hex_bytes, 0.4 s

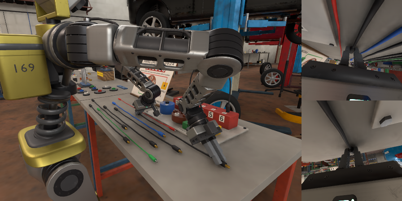R 216 340 474, 39 70 -60, 84 0 54, 14. L -74 340 915, -39 71 59, -84 0 -55, 14. Base. Camera 355, 0 28 96, 100 1 0

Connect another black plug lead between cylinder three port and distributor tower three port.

7AD81879C80883E828FFF7A67F67A08058527D1FFF800800800
